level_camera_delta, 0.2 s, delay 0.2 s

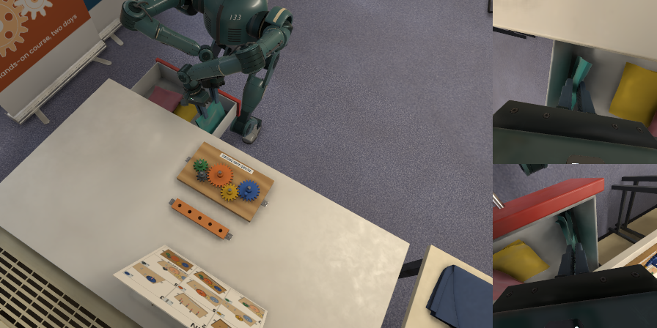R -72 1159 865, 18 87 -46, 78 -42 -47, 4. L -119 1165 786, 28 91 -30, -79 40 47, 11. Base. Camera 1955, 5 90 43, 100 -6 0

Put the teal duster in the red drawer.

R483503508500500500502 L483502509500500499495
